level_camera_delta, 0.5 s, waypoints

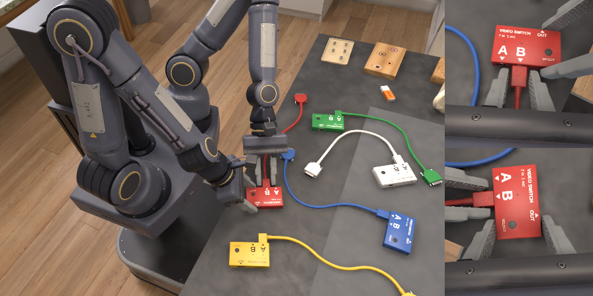R 15 749 423, 50 87 0, -1 0 -100, 59. L 57 749 472, 0 72 -69, -100 0 -1, 26. Camera 767, -6 79 61, 100 8 0

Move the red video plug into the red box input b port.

R499491500500501500507 L500491503500500500499
